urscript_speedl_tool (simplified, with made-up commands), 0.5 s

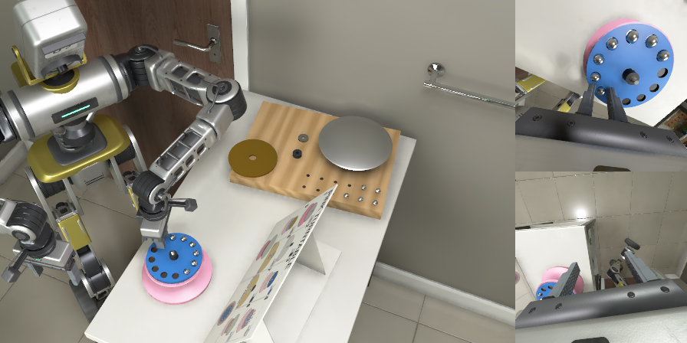R -456 1135 638, 0 100 0, -97 0 25, 82. L -247 1216 784, 0 100 0, -13 0 -99, 22. Base. Camera 1307, -1 77 64, 100 1 0

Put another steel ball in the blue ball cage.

right: speedl(in_tool([0.000, 0.000, 0.000, 0.00, 0.00, 0.00]), a=5)
right: rq_move(64)
left: speedl(in_tool([0.122, -0.090, -0.051, 0.00, 0.03, 0.04]), a=5)
left: rq_move(189)
set_base([0.000, 0.000, 0.000])
